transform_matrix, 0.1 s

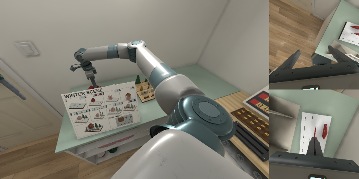R 718 -245 133, -1 0 -100, 94 -35 -1, 2. L 684 161 308, 0 0 -100, 9 -100 -1, 128. Base. Head -47 44. Camera 113 -60 634, 49 -53 -70, -73 -68 0
right matrix: 0.352 0.936 -0.007 0.718 0.936 -0.352 -0.003 -0.245 -0.006 -0.006 -1.000 0.133; gripper: 0.002
left matrix: 0.996 0.088 -0.005 0.684 0.088 -0.996 0.005 0.161 -0.004 -0.005 -1.000 0.308; gripper: 0.128
base: 0.000 0.000 0.000
head: -0.822 0.769

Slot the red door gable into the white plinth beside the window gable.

right matrix: 0.348 0.937 0.001 0.732 0.937 -0.348 -0.002 -0.217 -0.002 0.001 -1.000 0.114; gripper: 0.000
left matrix: 0.996 0.088 -0.005 0.684 0.088 -0.996 0.005 0.161 -0.004 -0.006 -1.000 0.308
head: -0.819 0.769
